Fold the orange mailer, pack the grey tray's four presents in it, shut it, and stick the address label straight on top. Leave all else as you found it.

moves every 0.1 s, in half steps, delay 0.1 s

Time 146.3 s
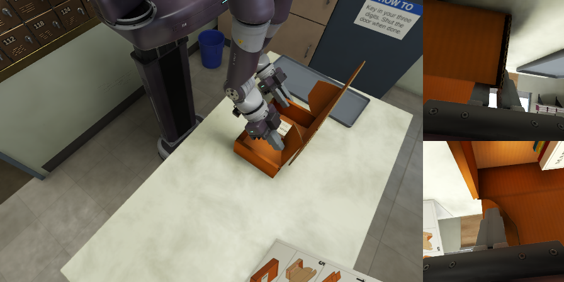C560 R553651327555574462557500582000e513539353 L571667382561557445567500575016e542567400

R533500490500510500500
R529498490500508500500
R519496493
R508496497
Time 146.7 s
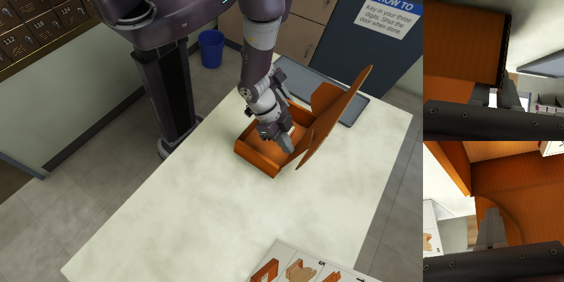C560 R558651324553575459561500579000e515540355 L571667382561557445566500575016e542567400

hold
R494498503
R478496519500502498500
R460490536
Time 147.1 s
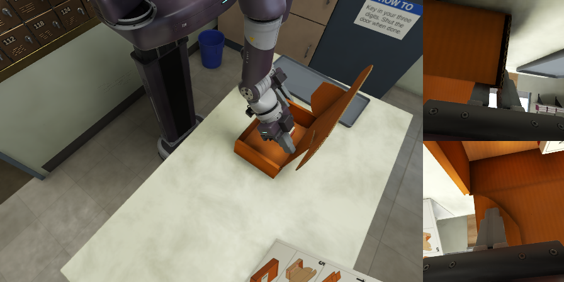C560 R557651326553574459562500579000e515539356 L571667382561557445566500575016e542567400

R452488545498502498500
R448490547498504498500
R448490547
R451490543498502500500
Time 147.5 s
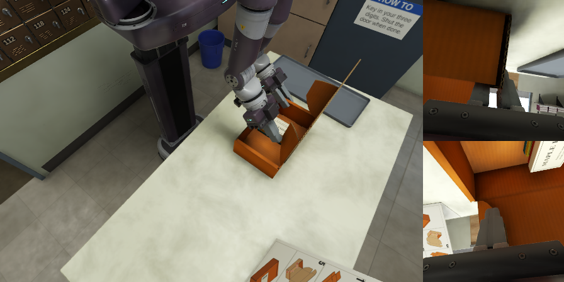C560 R547648335553573457563500577000e515537362 L571667382561557445567500574016e543567400

R469494526
hold
hold
hold
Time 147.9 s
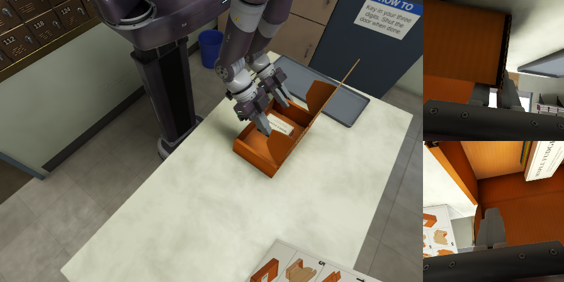C560 R543648339553573456564500577000e515536364 L571667382561557444567500574016e543567400

hold
hold
hold
R496498501
hold
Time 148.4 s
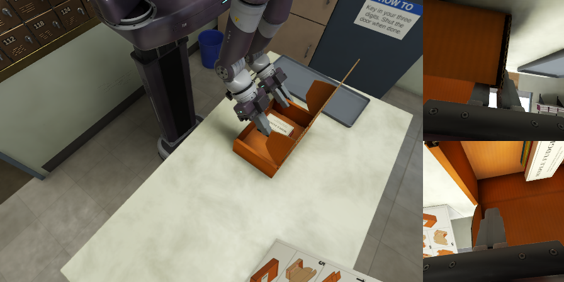C560 R543648339553573456564500577000e515536364 L571667382561557445567500574016e543567400

hold
hold
R503454492500502498500
R506410481497502496500
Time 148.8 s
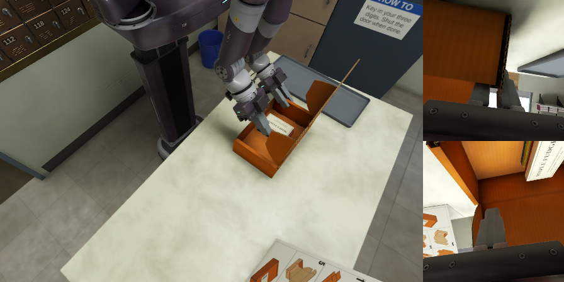C560 R543644338553573456564500577000e514533364 L571667382561557445567500574016e543567400

R505392475497500496500
R506392473497500496510
R508392471497500496500
R508392467497502496540
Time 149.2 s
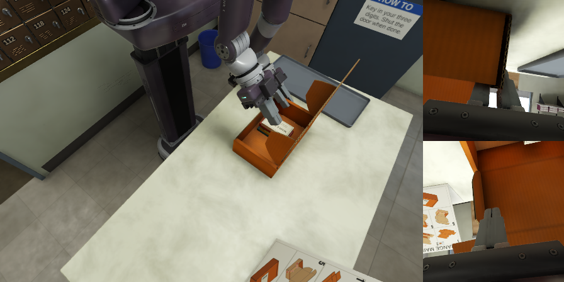C560 R544622332555570455564500577010e504513363 L571667382561556444567500574016e543568401

R507396461498502498536
R508398457498500498540
R508400455498500500537
R510410452500500500518
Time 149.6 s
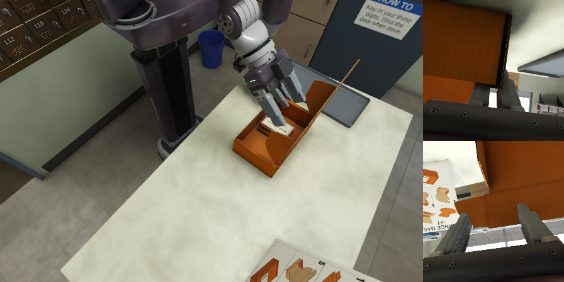C560 R546600323555569454564500577083e490496364 L571666382561556444567500574016e543568401

R522450451
R536494451
R548534451
R547552457
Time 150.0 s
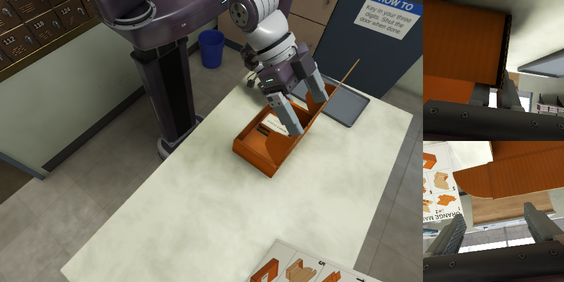C560 R553597312555570454564500577094e491498359 L571667382561556445567500574016e543568401

R513546488
R475526522500500502500
R450512545
R440510552503500504500e490484513 Le504502499
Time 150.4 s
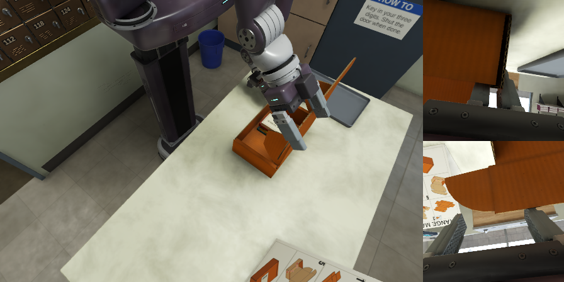C560 R551604314555570454564500577094e493501358 L571667382561557445567500574016e543567400

R436514553505500505500
R438518551505500507500
R438528553507500509500
R438534553508500511500
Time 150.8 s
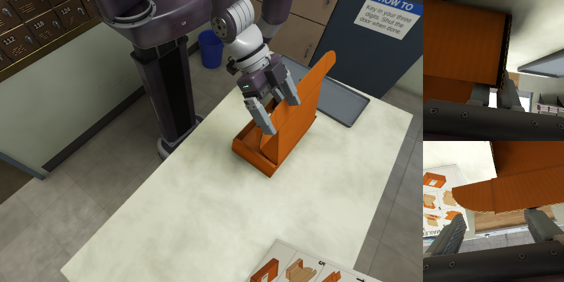C560 R538608325551574457565499576094e491498361 L571667382561557444567500574016e543568400

R438540551510500513500
R442544546510500513500
R445548544510500513500
R449546541508500511500
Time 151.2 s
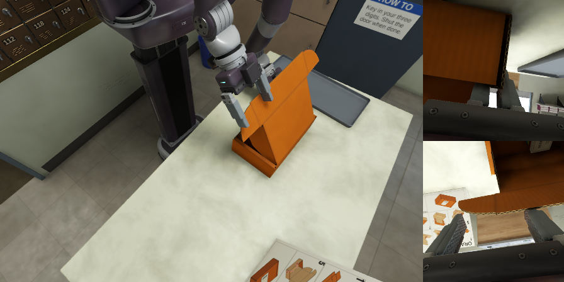C560 R526617335545581463565500576094e493501361 L571667382561557444568500574016e543568400

R465530527505500507500
R487510510
hold
hold
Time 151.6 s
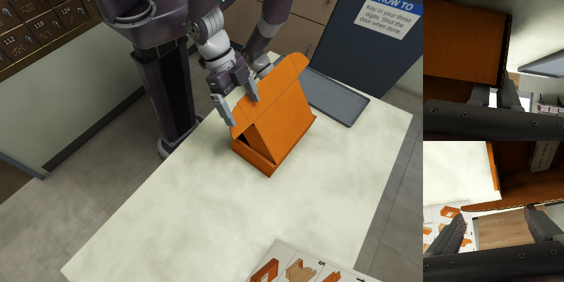C560 R522621338542583464565500576094e494504361 L571667382561557444568500574016e543568400

hold
hold
L498498502500500500500
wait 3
R493498507500502500500 L500498500500500500520
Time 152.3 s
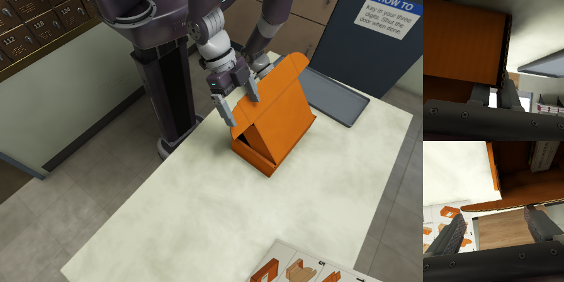C560 R522621338542583464565500576094e494503361 L571667382561557444568500574016e543567400

R489498512500504500500 L496496503
R491500509 L477474521500498500500
L461454544500496502500
L476450560505496505500
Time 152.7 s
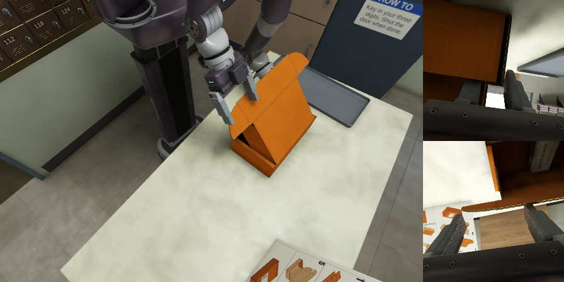C560 R521621339541583464566500575094e494503362 L568663385561557445567500574036e540564400

L501458570510498511509
R499502504500500502500 L531470583514500516500
R497506508 L551476592517500520515
R492514513503500504500 L559478597519500524500
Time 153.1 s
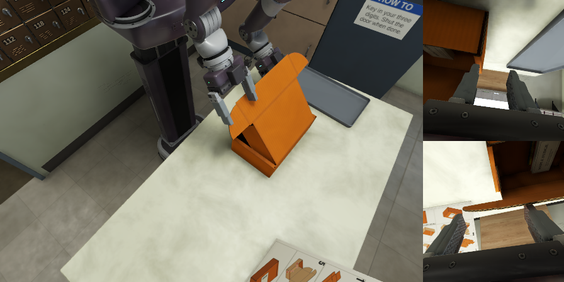C560 R520622339541584464566500575094e495504362 L570655400556567451566500575058e559552413

R484524516503500504500 L555474594519500524534
R476540519505500505500 L543462581521500523500
R471556522505500507500 L527450565521500523500
R471570522507500509500 L503444538521498523500
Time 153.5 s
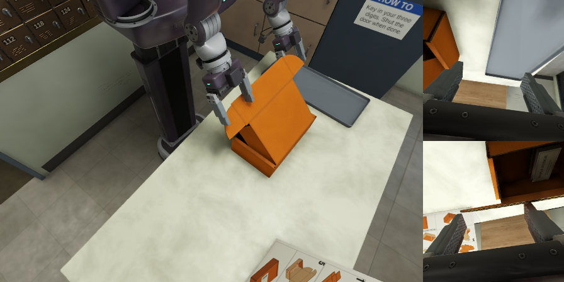C560 R517628343538586466566500575094e499511361 L581649419543582462566500575094e573532437

R473578522507500509500 L481448509521498521500
R478580517509500509500 L456468474517500518500
R484582514509500509500 L439492450512500513500
R489574510507500507500 L433516436507500507500
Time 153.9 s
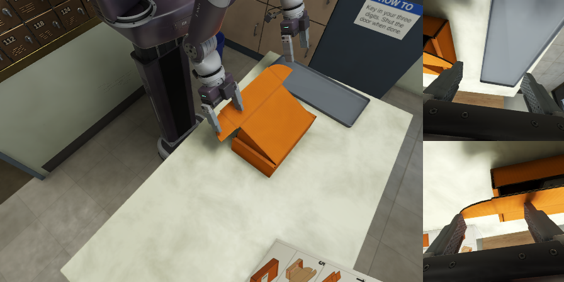C560 R513645347532590472567500575094e506527358 L576641419530591473566500575094e565520427

R493560505505500507500 L434530430
R496540503 L436544432
R498522502502500502500 L441554437
R498508502 L451554448
